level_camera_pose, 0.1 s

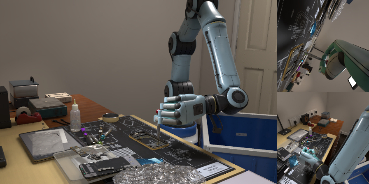R 60 253 820, -88 16 44, -45 -3 -89, 0, tips 21 45 128, 22 66 130, 8 53 75, -12 51 66, -26 49 60. Camera 361, 0 21 98, 100 -2 0
R515563455412516544455497411000t500500500i500500500m500500500r500500500l500500500

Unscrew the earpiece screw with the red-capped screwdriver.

R515564455t502504499i500496498m500499501l501499501
